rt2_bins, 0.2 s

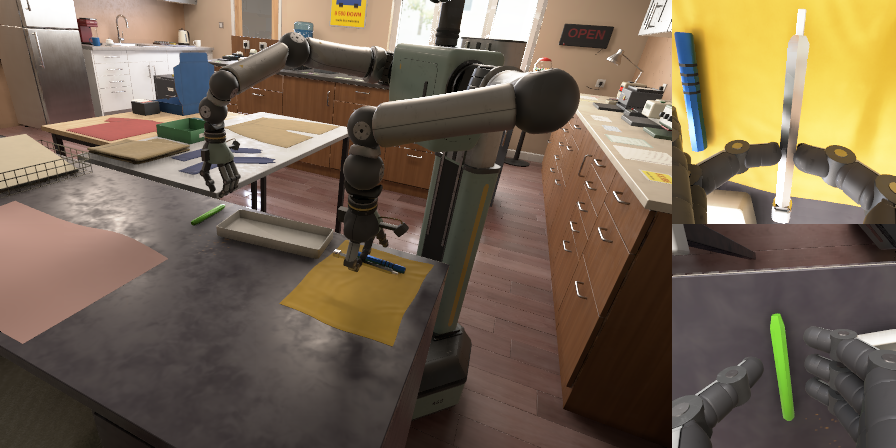R 674 -149 76, -2 0 -100, -70 71 1, 32, tips 0 -25 145, 23 24 146, 0 24 146, -23 24 146. L 431 344 71, -15 -12 -98, 75 63 -19, 7, tips 0 16 128, 23 -87 141, 0 -9 131, -23 -82 143. Base. Camera 797 995 527, -37 -82 -44, -92 38 8

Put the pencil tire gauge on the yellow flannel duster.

0 128 128 128 128 128 128 190 128 128 128 128 128 128 128 128 128 128 128 128 99 106 126 127 131 131 255 128 128 128 128 128 128 128 128 128 128 128 128 128 128 128
